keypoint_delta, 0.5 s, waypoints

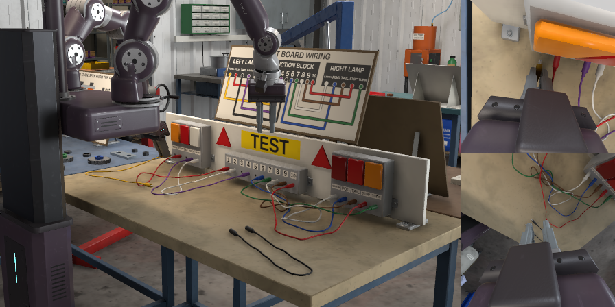R 93 268 1553, 1 99 14, 100 0 -4, 21. L -240 469 2143, 29 92 27, 69 -1 -73, 11. Base. Camera 530, 0 21 98, 100 0 0

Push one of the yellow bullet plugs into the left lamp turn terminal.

R500500500500500500500500500 L515499513493500511507500495 B500500500
